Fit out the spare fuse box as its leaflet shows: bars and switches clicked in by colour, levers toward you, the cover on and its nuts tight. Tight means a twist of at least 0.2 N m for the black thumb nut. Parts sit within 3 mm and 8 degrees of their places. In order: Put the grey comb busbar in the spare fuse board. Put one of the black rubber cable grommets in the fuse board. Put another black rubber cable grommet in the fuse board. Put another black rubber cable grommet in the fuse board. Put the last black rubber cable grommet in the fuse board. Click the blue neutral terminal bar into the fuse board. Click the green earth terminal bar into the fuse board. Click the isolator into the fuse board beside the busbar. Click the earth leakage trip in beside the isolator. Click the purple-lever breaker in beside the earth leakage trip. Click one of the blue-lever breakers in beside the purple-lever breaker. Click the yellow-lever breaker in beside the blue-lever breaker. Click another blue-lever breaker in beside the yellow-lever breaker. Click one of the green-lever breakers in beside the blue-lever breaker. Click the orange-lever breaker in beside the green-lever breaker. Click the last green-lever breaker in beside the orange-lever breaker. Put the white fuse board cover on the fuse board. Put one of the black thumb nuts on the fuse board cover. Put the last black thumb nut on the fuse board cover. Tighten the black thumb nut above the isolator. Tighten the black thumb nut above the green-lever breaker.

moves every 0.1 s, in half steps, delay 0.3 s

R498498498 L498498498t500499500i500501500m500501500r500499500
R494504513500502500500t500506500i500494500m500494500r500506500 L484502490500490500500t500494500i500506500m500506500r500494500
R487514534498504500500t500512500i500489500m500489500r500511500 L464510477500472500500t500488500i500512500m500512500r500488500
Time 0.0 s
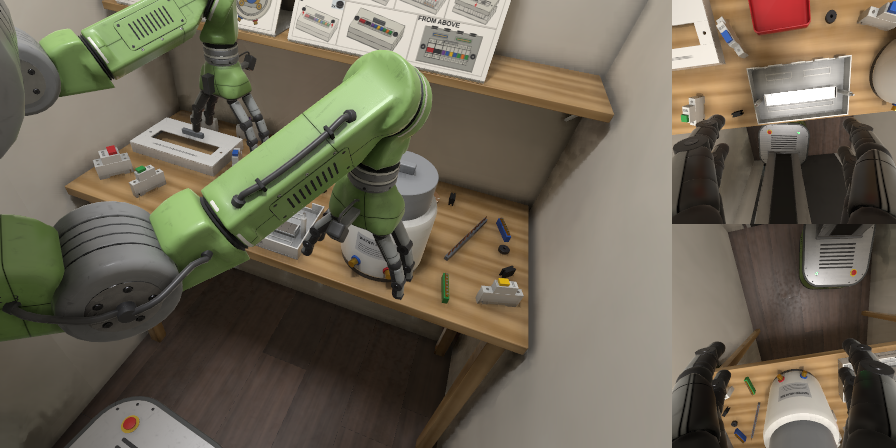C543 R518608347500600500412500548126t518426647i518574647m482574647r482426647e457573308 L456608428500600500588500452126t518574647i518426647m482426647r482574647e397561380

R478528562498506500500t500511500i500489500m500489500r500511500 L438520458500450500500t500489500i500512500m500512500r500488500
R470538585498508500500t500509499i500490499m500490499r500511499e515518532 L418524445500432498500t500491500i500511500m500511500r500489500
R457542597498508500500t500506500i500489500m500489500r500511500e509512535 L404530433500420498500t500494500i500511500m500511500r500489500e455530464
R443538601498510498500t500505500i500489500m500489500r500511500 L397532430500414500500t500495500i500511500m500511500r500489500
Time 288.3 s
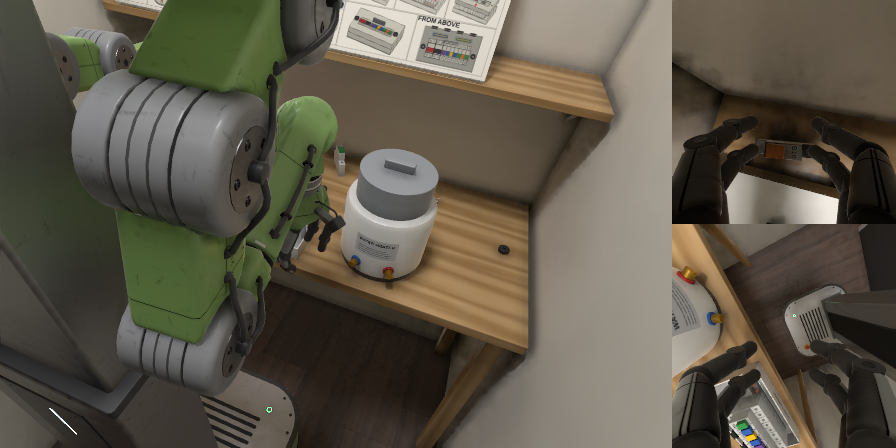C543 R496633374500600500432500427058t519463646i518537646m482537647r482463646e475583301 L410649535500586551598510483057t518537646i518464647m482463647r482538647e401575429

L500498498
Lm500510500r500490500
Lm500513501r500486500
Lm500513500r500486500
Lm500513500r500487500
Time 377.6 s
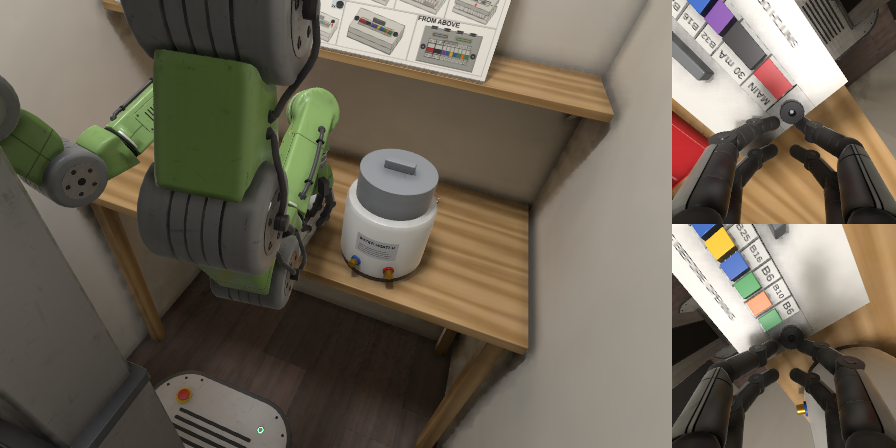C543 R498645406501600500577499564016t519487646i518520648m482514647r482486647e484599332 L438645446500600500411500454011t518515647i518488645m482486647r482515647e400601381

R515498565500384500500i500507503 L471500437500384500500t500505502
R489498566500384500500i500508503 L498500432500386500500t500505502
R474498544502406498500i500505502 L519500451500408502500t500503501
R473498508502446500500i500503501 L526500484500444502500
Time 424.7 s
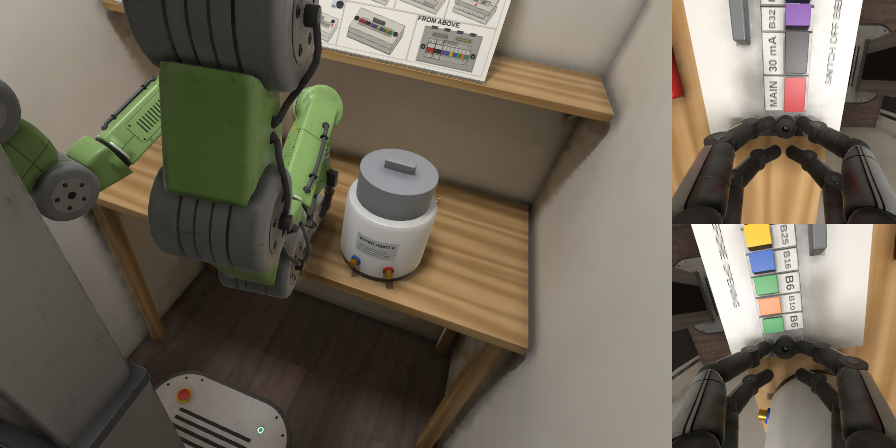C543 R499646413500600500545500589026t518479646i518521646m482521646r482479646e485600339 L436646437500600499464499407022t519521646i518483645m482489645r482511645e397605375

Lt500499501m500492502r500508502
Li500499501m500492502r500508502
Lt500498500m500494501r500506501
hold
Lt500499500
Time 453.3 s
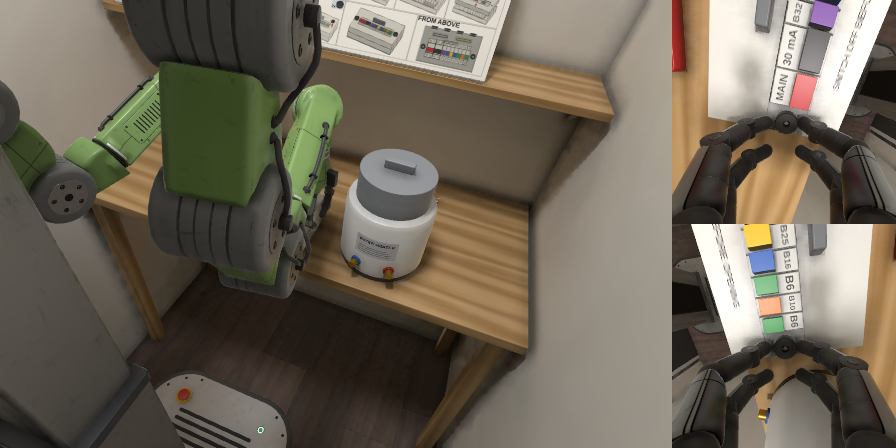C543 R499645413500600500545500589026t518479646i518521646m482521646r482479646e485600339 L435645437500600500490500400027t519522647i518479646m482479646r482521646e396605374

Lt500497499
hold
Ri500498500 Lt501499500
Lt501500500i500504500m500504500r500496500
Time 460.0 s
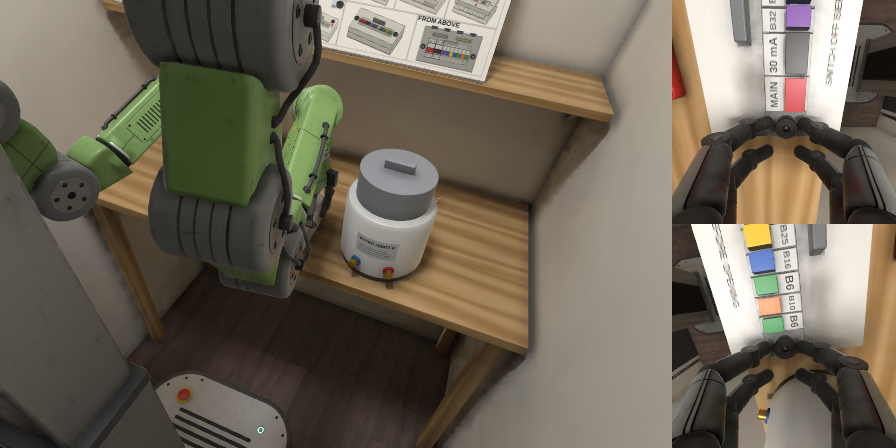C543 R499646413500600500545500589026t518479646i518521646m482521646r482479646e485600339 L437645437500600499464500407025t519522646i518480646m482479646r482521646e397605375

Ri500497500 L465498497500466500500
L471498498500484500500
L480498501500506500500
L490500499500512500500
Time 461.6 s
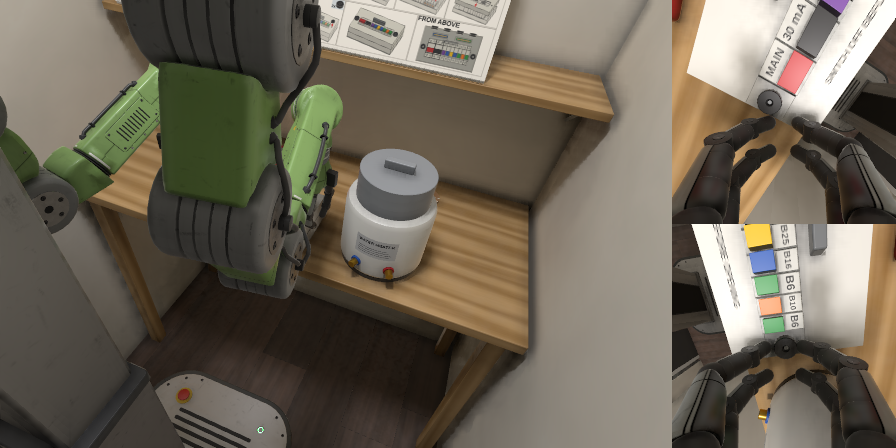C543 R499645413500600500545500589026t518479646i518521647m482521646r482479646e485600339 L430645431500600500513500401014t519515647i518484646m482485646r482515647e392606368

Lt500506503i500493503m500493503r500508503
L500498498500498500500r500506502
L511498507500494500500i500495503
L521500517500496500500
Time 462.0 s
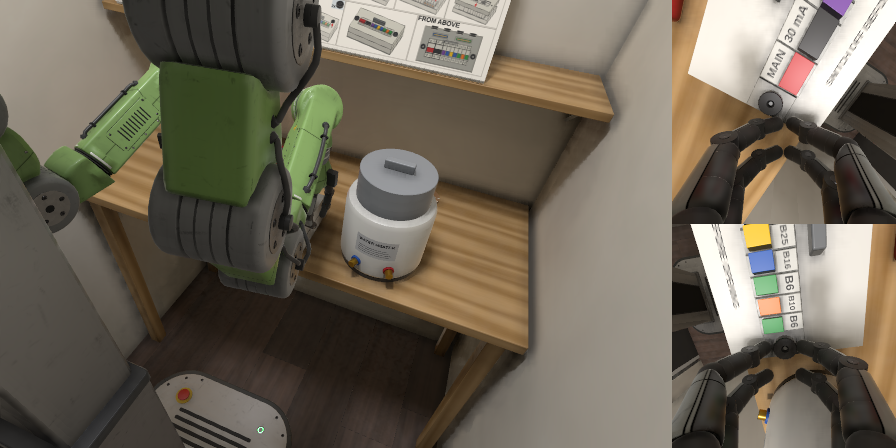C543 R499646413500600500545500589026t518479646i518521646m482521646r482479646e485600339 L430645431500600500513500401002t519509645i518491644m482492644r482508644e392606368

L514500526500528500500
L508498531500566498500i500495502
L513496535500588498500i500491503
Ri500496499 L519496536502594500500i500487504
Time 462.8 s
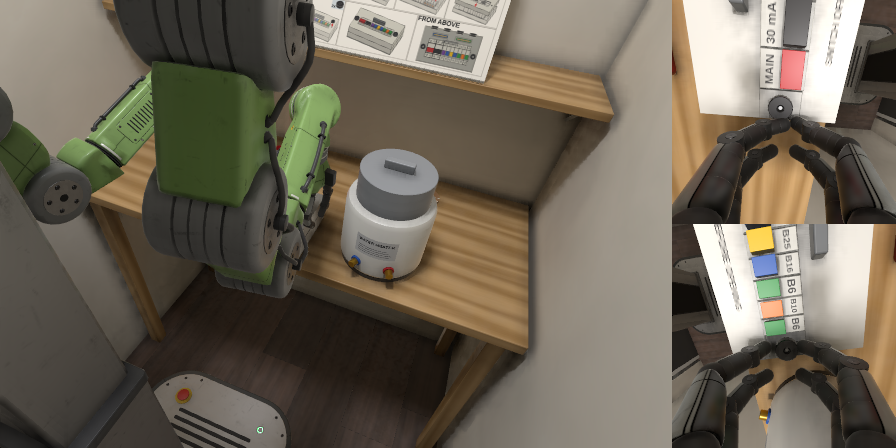C543 R498645413500600500545500589026t518479646i518522647m482521646r482479646e485600339 L431646438499600500463500407000t519514647i518499641m482486646r482514646e395605374

L523498517502552500500i500503499
Ri500498500 L507498523502508498500t500494498i500508498
L477498511502454498500t500493498
L452498489500414500500i500504499
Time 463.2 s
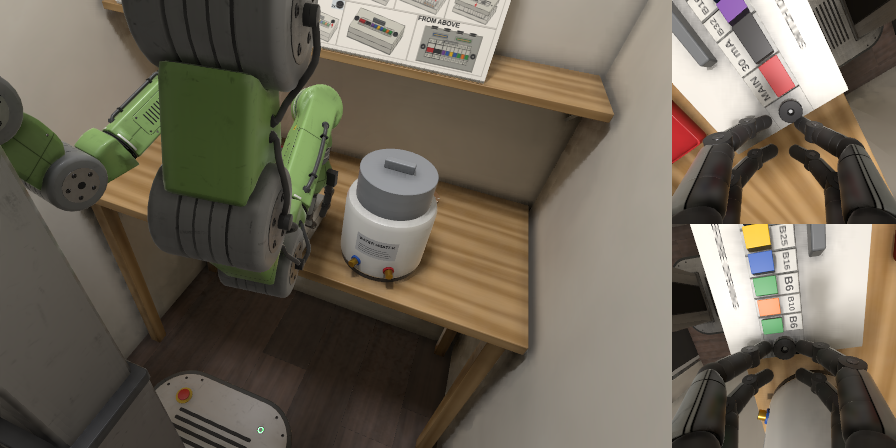C543 R499646413500600500545500589025t518479646i518520646m482521646r482479646e485600339 L437645444500600499412499453025t518519648i518478649m482486646r482514646e400603381

L446500457500390500500t501500500
L459498439502384500500t500502500
L486500429500384500500
Ri500498499 L511500438500392500500
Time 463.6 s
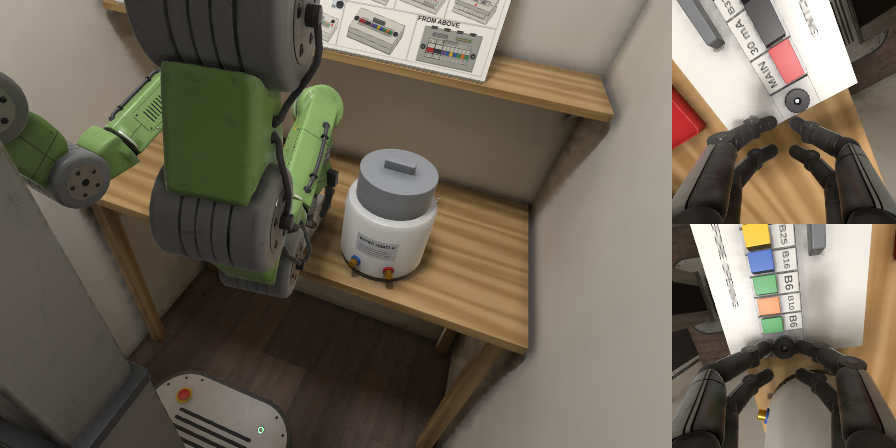C543 R499646413500600500545500589025t518479646i518520647m482521646r482479646e485600339 L432645445500600500436500423011t518512646i518485647m482486646r482514646e397604377

L524500468498426502500
L524500501
L513500522498524500500
L508498531500566498500
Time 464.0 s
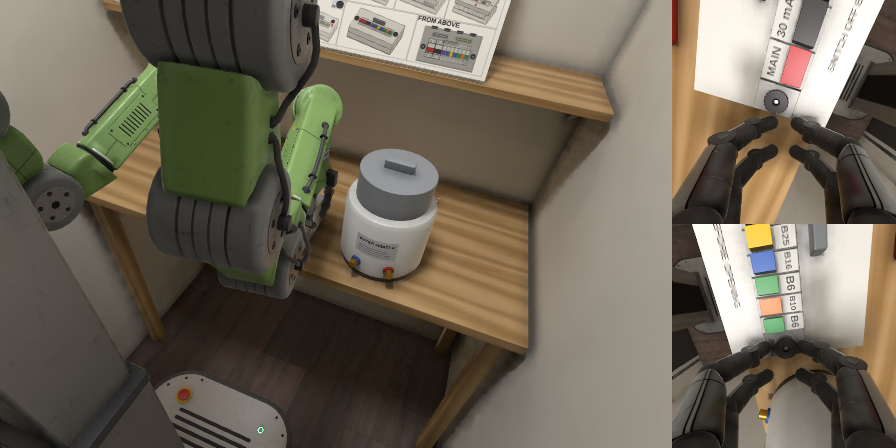C543 R499645413500600500545500589026t518479646i518521647m482521646r482479646e485600339 L430645432500600501509501400013t518514646i518485647m482486646r482514646e393606369

L513496535500590498500i500495502
L515496532500594500500i500494502
L520496527500594498500
L521498523500594498500i500496501
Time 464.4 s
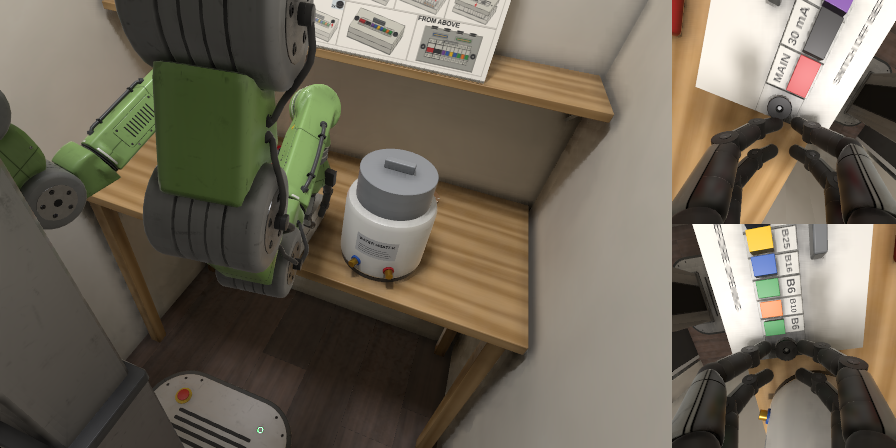C543 R498645413500600500545500589026t518479646i518521647m482521646r482479646e485600339 L431645436500600500487500401010t518515646i518488646m482486646r482514646e395605373

L525498519502594500500i500501500
L525498517502586500500t500495499
L519498524502552500500t500493498
L506498531502508500500t500491498
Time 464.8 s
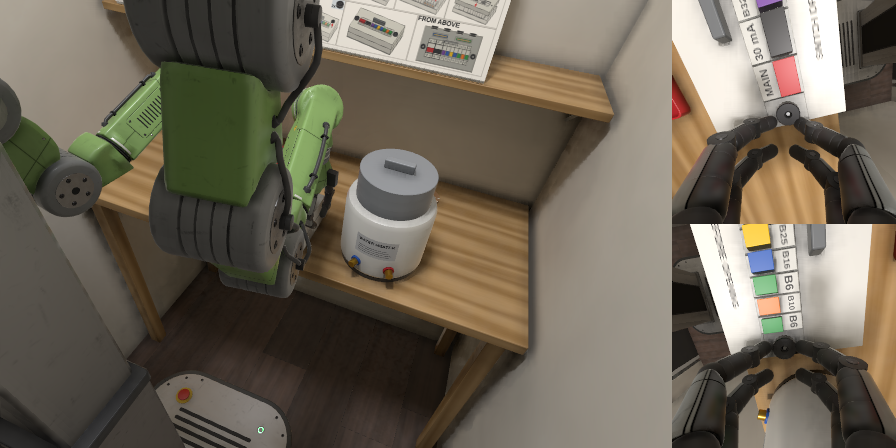C543 R499646413500600500545500589025t518479646i518521646m482521646r482479646e485600339 L435645442500600499429499430019t518519647i518484647m482486646r482514646e398603378

L482498519500454500500t501491498
L461498497500414500500
Ri500498500 L452498474502400500500t500501500
L456498460502402500500t500503501
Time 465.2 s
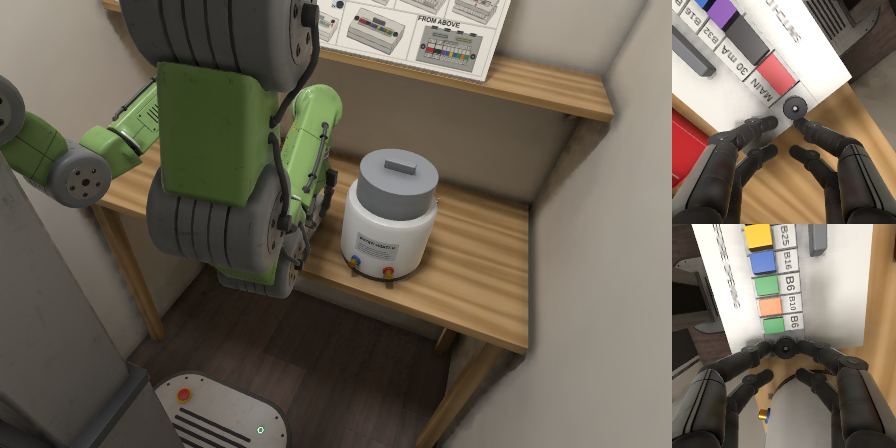C543 R499646413500600500545500589026t518479646i518521646m482521646r482479646e485600339 L438645447500600500413500450012t518514646i518486647m482486646r482514646e400603382

Ri500499500 L475498451500398500500
L493502450500400500500
L510502468500434500500
L518500487
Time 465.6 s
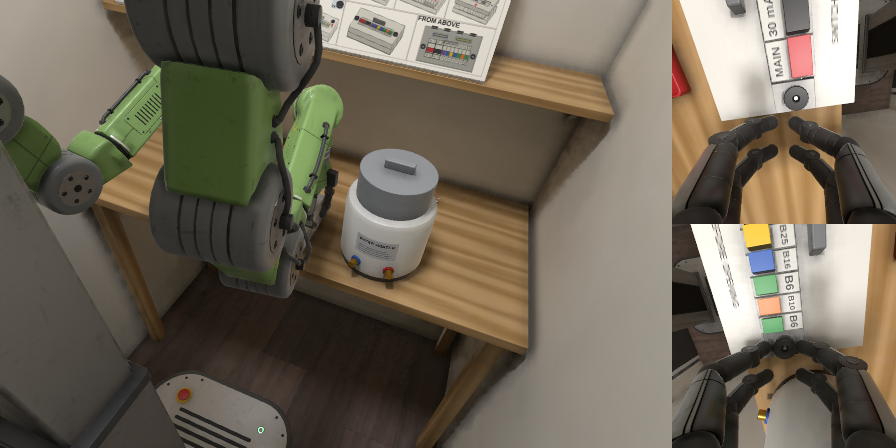C543 R499645413500600500545500589026t518479646i518521647m482521646r482479646e485600339 L429645441500600500466500406011t519513646i518486647m482486646r482514646e395605374

L518500497
Ri500497499 L512500498500500500500
L508498499
hold
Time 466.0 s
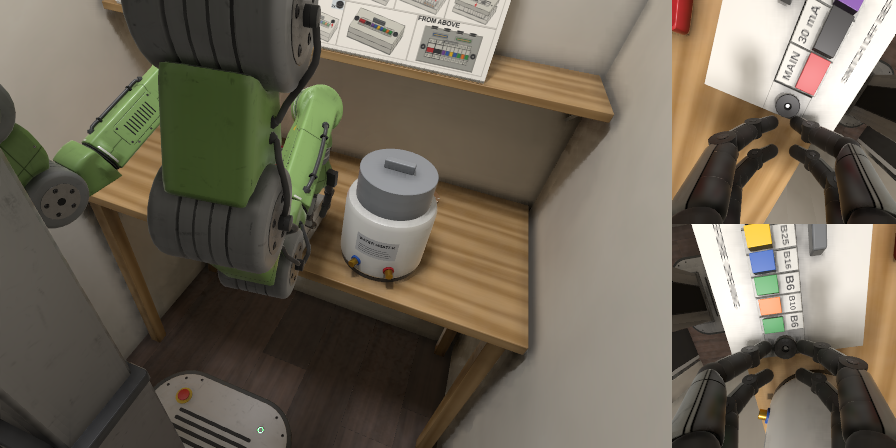C543 R499645413500600500545500589026t518479646i518521647m482521646r482479646e485600339 L431645436500600500504500400012t519514647i518486647m482486646r482514646e394605372

Lt500499499
hold
Lt500501499i500497500m500497500r500503500
L504498499t501506499i500492499m500493500r500507500
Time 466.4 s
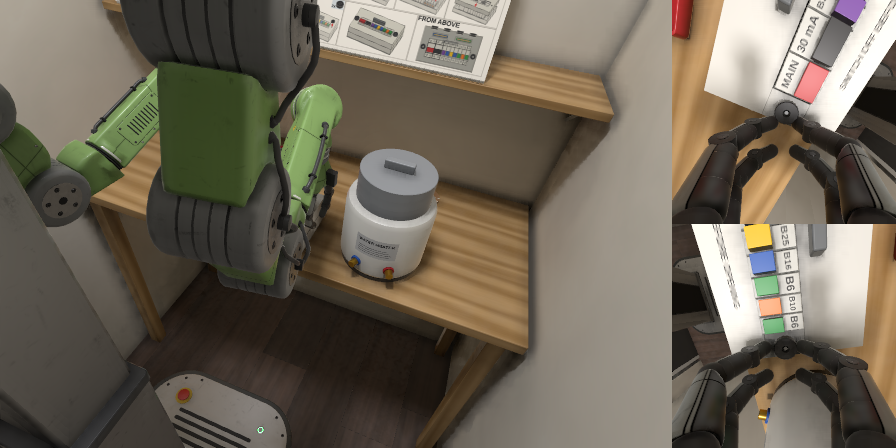C543 R499645413500600500545500589026t518479646i518521647m482521646r482479646e485600339 L432645436500600500504500400014t518516647i518486647m482486646r482514646e395605372

L508498499t501506499
L510498499t501505499i500496500
L510498499t500502500
L510498499t500499500
L508498499t500498501
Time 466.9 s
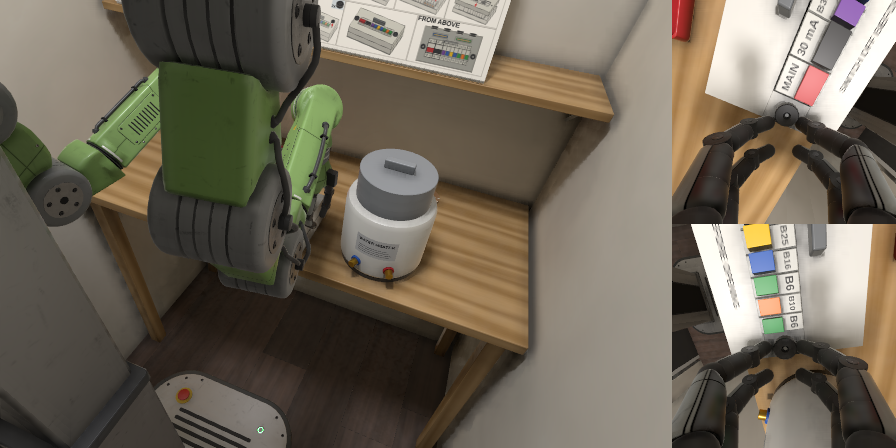C543 R499646413500600500545500589026t518479646i518521646m482521646r482479646e485600339 L433645436500600500504500400026t519521646i518479646m482480646r482520646e395605373

hold
hold
Ri500498500 L500500498
hold
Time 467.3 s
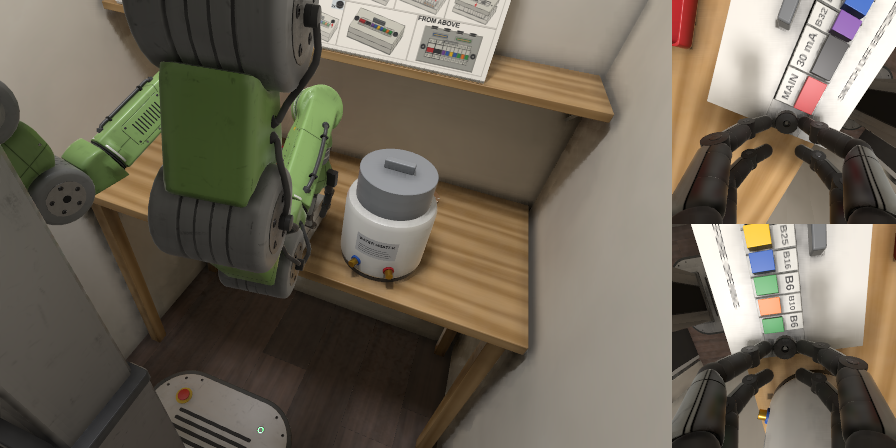C543 R499645413500600500545500589026t518479646i518521646m482521646r482479646e485600339 L435645436500600500504500400026t519522647i518479647m482479646r482521646e396605374

Li500503500m500502500r500498500
Li500505500m500504500r500496500
Li500505500m500504500
Li500505500m500505500r500496500
Li500501500m500505500r500496500
Ri500498499 Lr500496500
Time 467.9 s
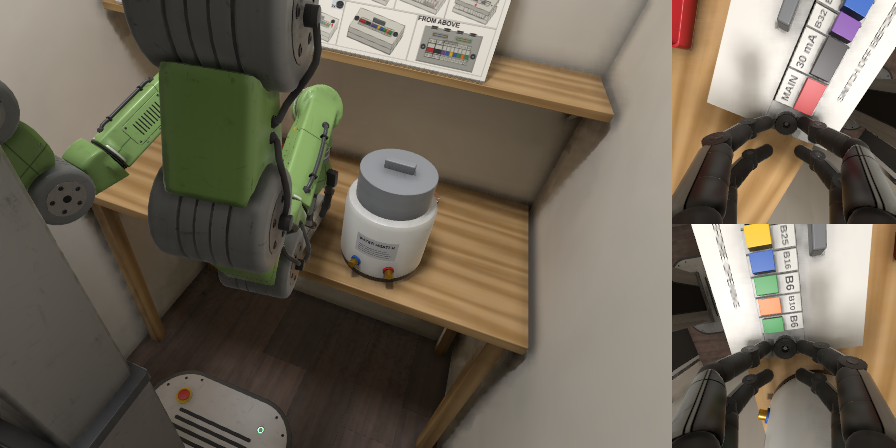C543 R499645413500600500545500589026t518479646i518521647m482521646r482479646e485600339 L435645436500600500504500400023t519521647i518482647m482481646r482519646e396605374

Lm500505500r500496500
Lm500505500r500496500
Lr500496500
Lm500505500r500496500
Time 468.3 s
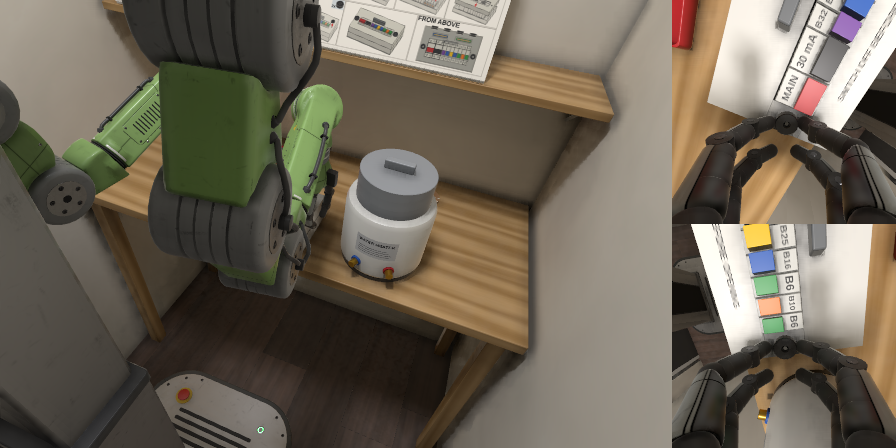C543 R499645413500600500545500589026t518479646i518521647m482521646r482479646e485600339 L435645436500600500504500400023t519521647i518483647m482486646r482514646e396605374

Lm500505500r500496500
Lm500505500r500495500
Lr500495500
Lt500498499i500502499m500501499r500499499
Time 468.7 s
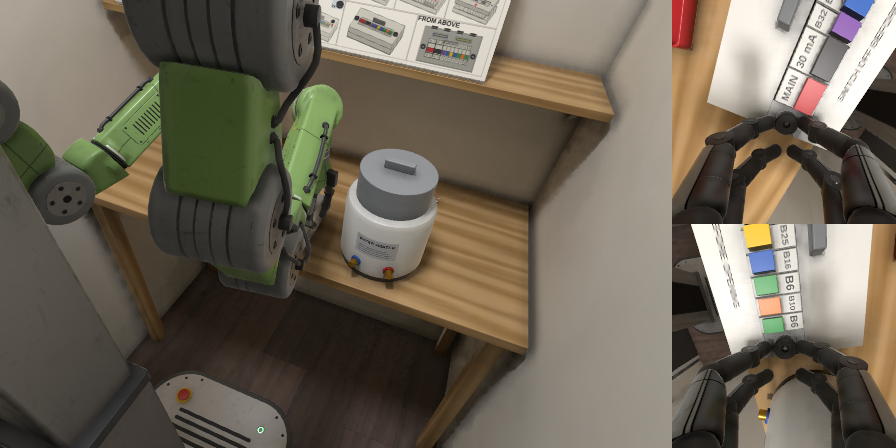C543 R499646413500600500545500589026t518479646i518521646m482521646r482479646e485600339 L435645436500600500504500400023t519521647i518483647m482491647r482510646e396605374

Lt500487495i500519492m500517491r500484491
Lt500476489i500534482m500531479r500470480
Lt500469484i500542473m500539470r500461471
Lr500462472
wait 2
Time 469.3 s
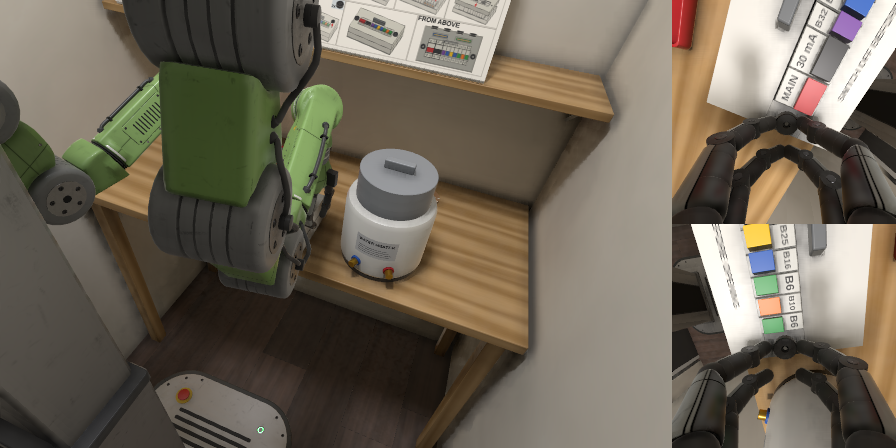C543 R499645413500600500545500589026t518479646i518521647m482521646r482479646e485600339 L435645436500600500504500400017t519519646i518485646m482496645r482505645e396605374

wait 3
Ri500498500
hold
hold
L500498502500516500500
L501498504500532500500
L501496504500540500500
L501498504500540500500
L499498504500540500500
Ri500498499 L495498505500536500500
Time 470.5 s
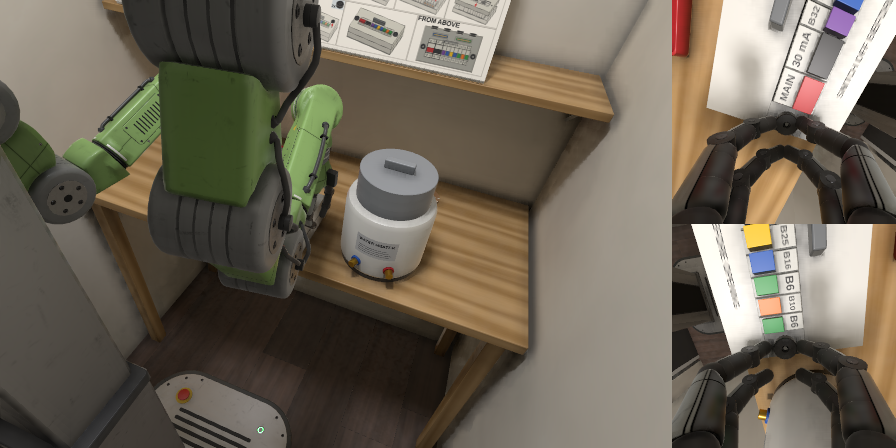C543 R499645413500600500545500589026t518479646i518521647m482521646r482479646e485600339 L435645437500600500490500401017t520519646i518485646m482496645r482505645e396605374

L495498505500524500500
hold
L492498501t497471485i501539475
Li501538475
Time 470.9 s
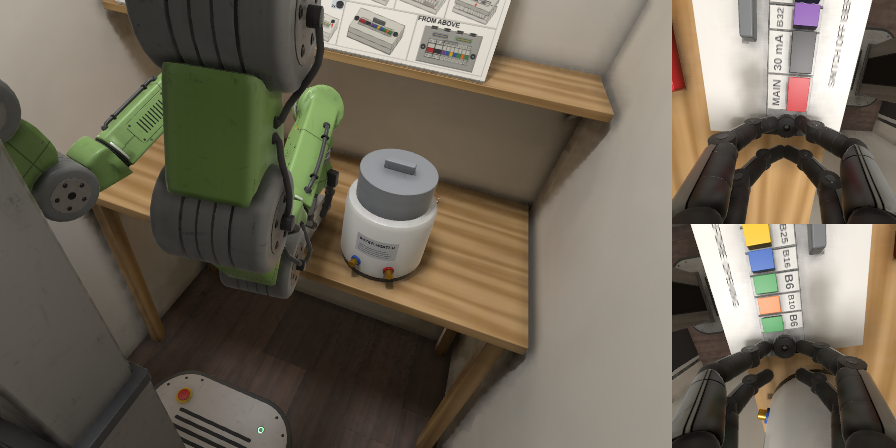C543 R499646413500600500545500589026t518479646i518521647m482521646r482479646e485600339 L436645438500600500465500406015t521518646i518487645m482496645r482505645e397605375

L498500498500500500500i501539475
Li501539475
Li502538475
L494498501i502538475
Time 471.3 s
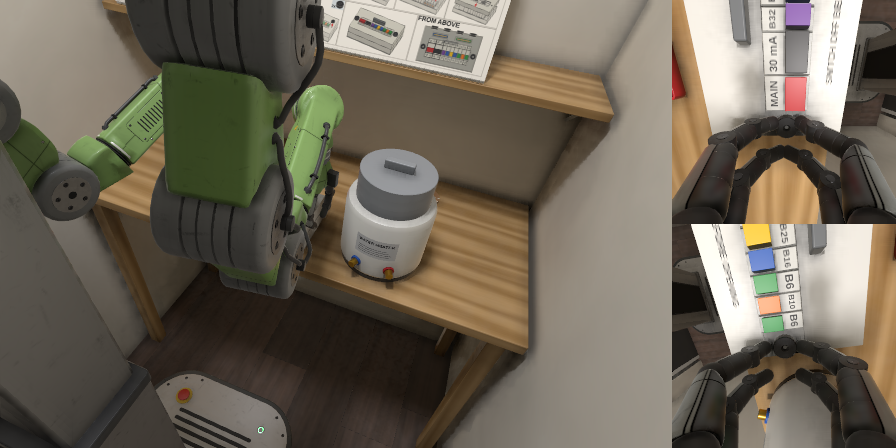C543 R499646413500600500545500589026t518479646i518521646m482521646r482479646e485600339 L437645438500600499463499407015t520518646i518487645m482496645r482505645e397605375

Lt499475488i501534480m500533477r500468478
Lt500489496i501516494m500515492r500485493
Lt500501500i500500501m500499500r500501500
Li500499500m500498500r500502500
Lt499501500i500499500m500497500r500503500
Lt499501499i500498499m500497499r500503499
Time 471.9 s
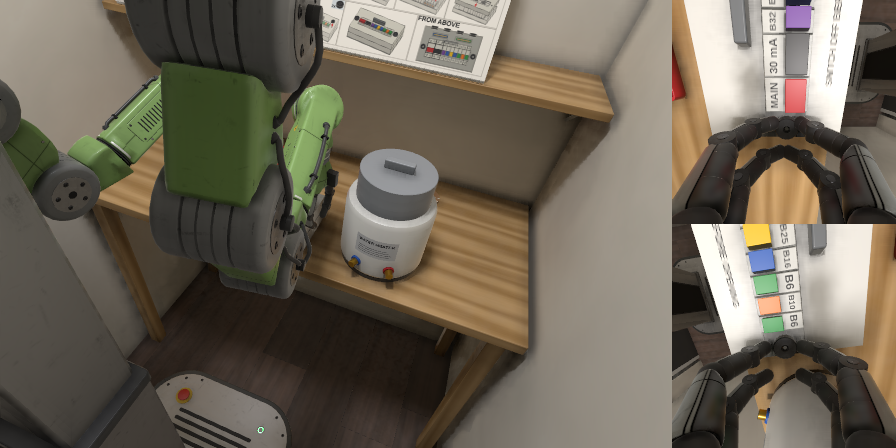C543 R499646413500600500545500589026t518479646i518521646m482521646r482479646e485600339 L437645438500600499463499407016t520519646i518486646m482495645r482506645e397605376

Lt499503500i500496500m500496500r500504500
Lt500503499i500496499m500497500
hold
Lt500501500i500499500m500497500r500504500
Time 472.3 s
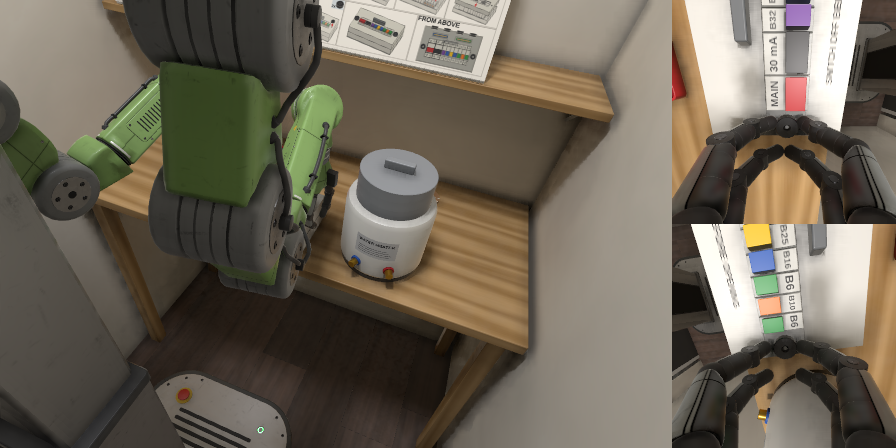C543 R499646413500600500545500589026t518479646i518521646m482521646r482479646e485600339 L436645438500600499463499407022t519522646i518484646m482492645r482509645e397604376

Lt500499501i500499501m500491501r500509501
Lt500498501i500499501m500490501
Ri500498500 Lt500497501
Li500499500
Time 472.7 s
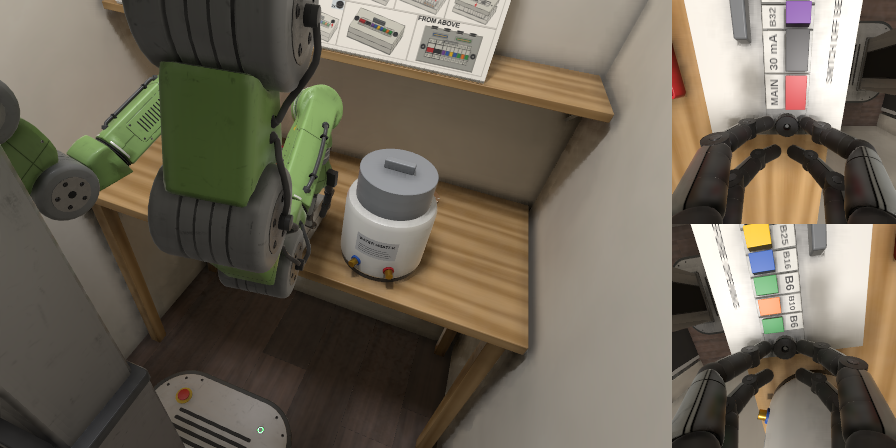C543 R499646413500600500545500589026t518479646i518521646m482521646r482479646e485600339 L436645438500600499463499407028t519525646i518481646m482489645r482513645e397605376

hold
Lt499498499
hold
L498500498
